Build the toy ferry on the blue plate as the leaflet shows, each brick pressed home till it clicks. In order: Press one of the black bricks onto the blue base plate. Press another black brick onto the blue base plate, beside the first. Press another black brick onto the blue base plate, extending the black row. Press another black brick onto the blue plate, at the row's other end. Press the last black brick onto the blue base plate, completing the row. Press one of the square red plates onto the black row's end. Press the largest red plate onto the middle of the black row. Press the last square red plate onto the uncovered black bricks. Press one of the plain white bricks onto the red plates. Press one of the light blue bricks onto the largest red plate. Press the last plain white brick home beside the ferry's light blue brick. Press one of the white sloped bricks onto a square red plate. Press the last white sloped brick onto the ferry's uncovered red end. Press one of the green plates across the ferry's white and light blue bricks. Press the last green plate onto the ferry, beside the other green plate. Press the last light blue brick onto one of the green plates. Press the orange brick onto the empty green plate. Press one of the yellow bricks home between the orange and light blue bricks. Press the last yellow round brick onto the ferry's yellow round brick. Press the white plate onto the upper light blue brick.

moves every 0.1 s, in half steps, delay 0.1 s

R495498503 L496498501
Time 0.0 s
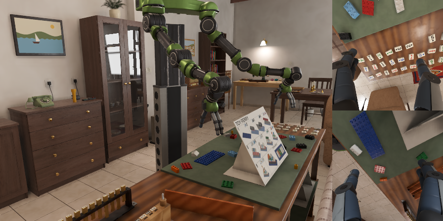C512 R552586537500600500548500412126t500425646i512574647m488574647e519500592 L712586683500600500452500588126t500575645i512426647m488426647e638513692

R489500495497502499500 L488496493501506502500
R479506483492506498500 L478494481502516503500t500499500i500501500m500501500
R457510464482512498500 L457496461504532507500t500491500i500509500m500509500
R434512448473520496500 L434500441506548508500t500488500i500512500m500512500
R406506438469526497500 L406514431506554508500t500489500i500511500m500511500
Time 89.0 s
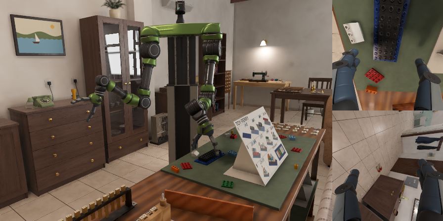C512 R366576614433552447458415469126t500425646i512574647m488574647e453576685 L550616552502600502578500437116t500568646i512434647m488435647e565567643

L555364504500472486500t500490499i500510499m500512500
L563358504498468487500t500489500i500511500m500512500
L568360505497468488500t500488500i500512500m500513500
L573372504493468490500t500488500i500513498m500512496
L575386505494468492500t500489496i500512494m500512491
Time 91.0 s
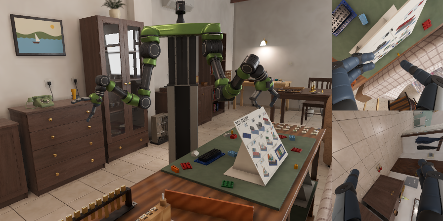C512 R366576614433552447458415469126t500425646i512574647m488574647e453576685 L628565553507600499599494514052t500535633i512466634m488466634e593555624

L590548526501474504500
L599562532502470506500
L606574540502468506500
L611586546502466506500
L608594553502466506500
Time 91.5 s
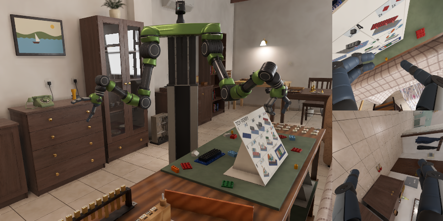C512 R366576614433552447458415469126t500425646i512574647m488574647e453576685 L646576558503600500595497532052t500535633i512466634m488466634e601555627

L603600556501468504500
L597600558502470503500
L586596556501472502500
L574590554500474500500
L562584550500476500500
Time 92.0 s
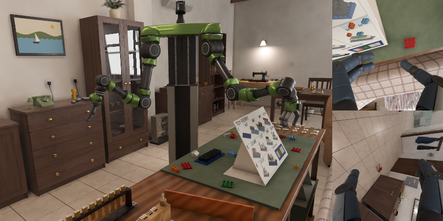C512 R366576614433552447458415469126t500425646i512574647m488574647e453576685 L670599570498600502584500555052t500535633i512466634m488466634e612556633

L556578547499480498500
L549576544499482498500
L546576544498482497500
L544578545498482497500
L542576544498482497500
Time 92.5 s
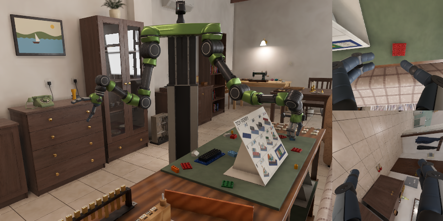C512 R366576614433552447458415469126t500425646i512574647m488574647e453576685 L681617579498600501574500567052t500535633i512466634m488466634e617555636

L531566535498488497500
L520550523498492497500
L508528512
hold
hold
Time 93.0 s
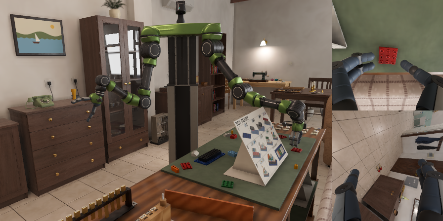C512 R366576614433552447458415469126t500425646i512574647m488574647e453576685 L687629585500600500569500572052t500535633i512466634m488466634e620554637

hold
L499498503
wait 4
L497498502
hold
L497498502
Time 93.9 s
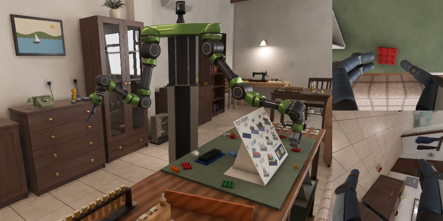C512 R366576614433552447458415469126t500425646i512574647m488574647e453576685 L687629585500600500569500572052t500535633i512466634m488466634e620555637

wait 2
L495504503500498500500
L493514507
L493526507501496502500
L494532506
L497528502
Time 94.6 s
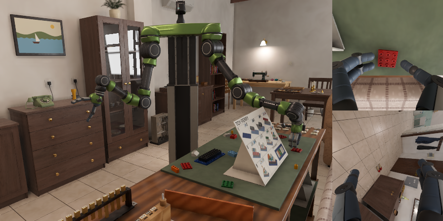C512 R366576614433552447458415469126t500425646i512574647m488574647e453576685 L686632586500600501568500573052t500535633i512466634m488466634e620554636

L498524501
L498514501
hold
hold
Lt500496497i500504497m500504497
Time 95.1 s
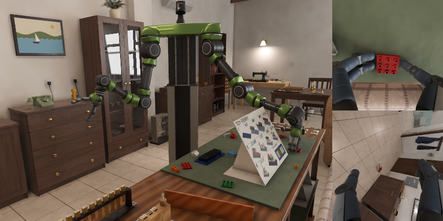C512 R366576614433552447458415469126t500425646i512574647m488574647e453576685 L685636586499600501568500574052t500535633i512466634m488466634e621553635

Li500505497m500505497
Lt500496497
Lt500497499i500504499m500504499
Lt500495499i500506499m500506499
Lt500494500
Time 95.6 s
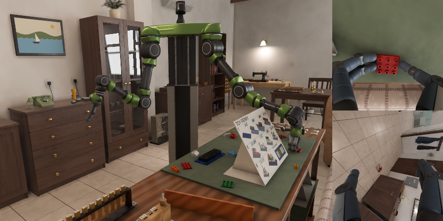C512 R366576614433552447458415469126t500425646i512574647m488574647e453576685 L685636586499600501568500574042t500530630i512471631m488471631e621553635

Lt500495500i500505500m500505500
L499498503t500495500i500501500m500499500
Lt500495500m500499500
Lt500498499i500502499m500502499
Lt500497498i500505498m500505498
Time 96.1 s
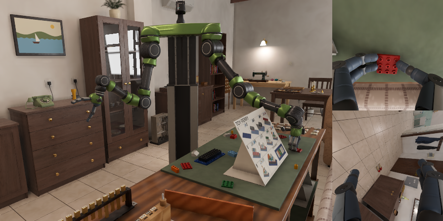C512 R366576614433552447458415469126t500425646i512574647m488574647e453576685 L686636586500600501568500574035t500525630i512473631m488473631e621553635

hold
hold
hold
L499482503t500496499m500504499
L498464504498504501500
L491448511493516504500
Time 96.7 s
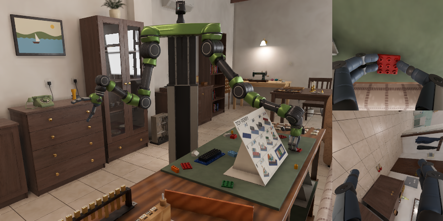C512 R366576614433552447458415469126t500425646i512574647m488574647e453576685 L685634586499600501568500573035t500526630i512474631m488474631e620554636

L478444524489530509500
L456450539482546512500
L437458550476556511500
L417470546472558509500
L405476537470552506500
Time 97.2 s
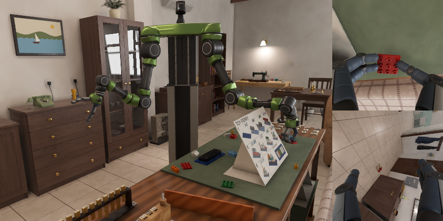C512 R366576614433552447458415469126t500425646i512574647m488574647e453576685 L676624593491599489587513548035t500527630i512474631m488474631e607569654

L396480524469542501500
L391482513469536501500
L390484504474530501500
L389484500477526501500
L391488496482522502500
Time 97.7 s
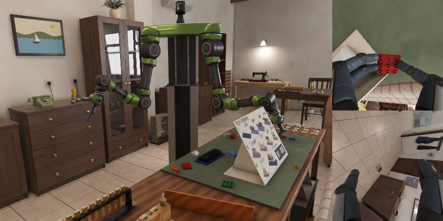C512 R366576614433552447458415469126t500425646i512574647m488574647e453576685 L653620595485595473596520519035t500527630i512474631m488474631e590577672

L393490492485520503500
L401492489491520501500
L407494487494518502500
L409496486498518501500
L405496487501520502500
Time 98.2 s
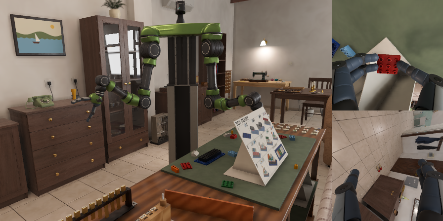C512 R366576614433552447458415469126t500425646i512574647m488574647e453576685 L631618592481593469598521504035t500527630i512474631m488474631e581578682

L401498489504522499500
L401498489508524497500
L400500488509528496500
L397502483510532493500
L402502479511534491500
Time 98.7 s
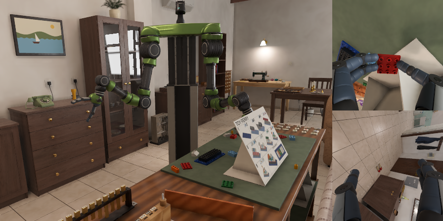C512 R366576614433552447458415469126t500425646i512574647m488574647e453576685 L610618589479595478597519487035t500527630i512474631m488474631e579578685

L407504476509534489500
L409504472510538486500
L404506468510542483500
L392510461512550478500
L380514458512554475500
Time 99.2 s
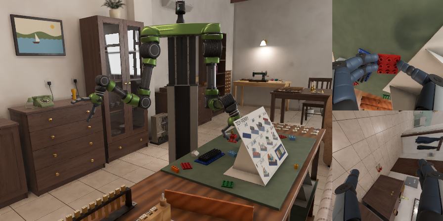C512 R366576614433552447458415469126t500425646i512574647m488574647e453576685 L589620583486599491591509460035t500527630i512474631m488474631e580578680

L381520459512554475500
L396522466510546476500
L428524479506534484500
L460524491502520489500
L484518498
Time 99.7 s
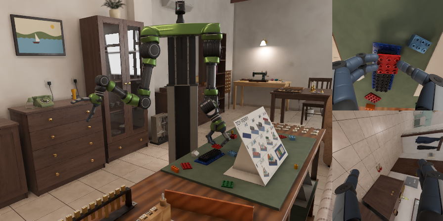C512 R365576614433552447458415469126t500425646i512574647m488574647e453576685 L569625577501600501575499434035t500527630i512474631m488474631e576577671

hold
hold
hold
hold
hold
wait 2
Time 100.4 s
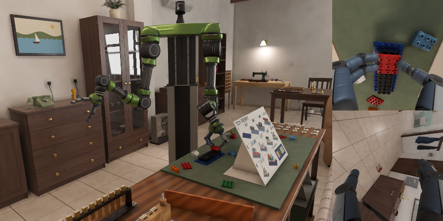C512 R366576614433552447458415469126t500425646i512574647m488574647e453576685 L568626576502600500575499434035t500527630i512474631m488474631e576577671

hold
hold
hold
L504500502
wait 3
L501500502499500498500
L498502501498502497500
L499506503
L499510503
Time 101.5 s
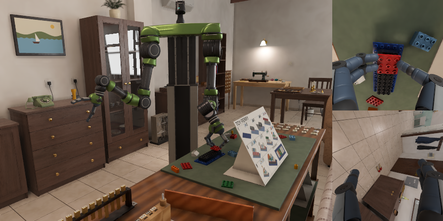C512 R366576614433552447458415469126t500425646i512574647m488574647e453576685 L569626576503600500574498433035t500527630i512474631m488474631e576577672

L503512501
L503510501
L504506502
L502502506
L500502507
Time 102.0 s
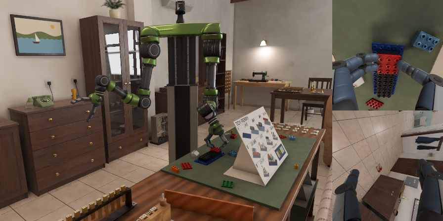C512 R366576614433552447458415469126t500425646i512574647m488574647e453576685 L569628576503600499574497433035t500527630i512474631m488474631e576577672

L498502504
hold
L499502498500500500500
hold
L503504501
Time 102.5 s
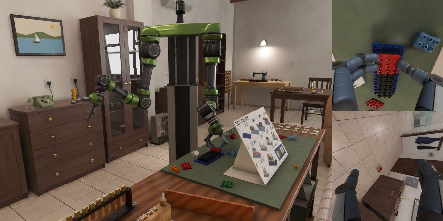C512 R366576614433552447458415469126t500425646i512574647m488574647e453576685 L568629577504600499574497433035t500527630i512474631m488474631e576577672

L503508501
L502516503
L502522503
L502528503
L502532503
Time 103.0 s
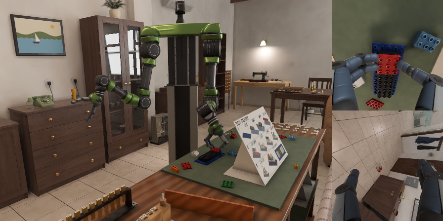C512 R365576615433552447458415469126t500425646i512574647m488574647e453576685 L568629577504600498574496433035t500527629i512474630m488474629e576577672

L503536505
L502542506
L502546506
hold
hold
